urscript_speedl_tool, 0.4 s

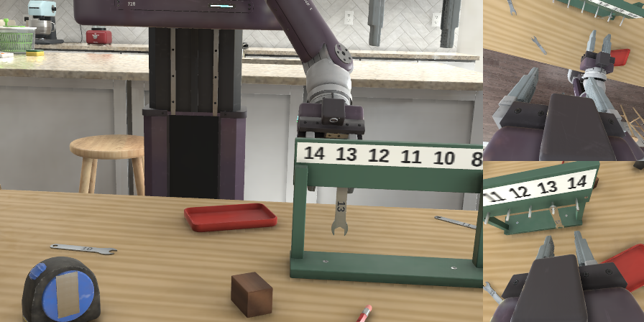R 132 210 787, -5 67 -74, -100 -3 4, 42. L 247 13 858, 0 100 0, -100 0 1, 94. Camera 1102, 1 23 97, 100 -2 0

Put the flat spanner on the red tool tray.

speedl(in_tool([-0.005, -0.008, 0.013, -0.02, 0.04, 0.02]), a=5) # right
rq_move(140) # right
speedl(in_tool([0.000, 0.001, 0.000, 0.00, 0.00, 0.00]), a=5) # left
rq_move(0) # left
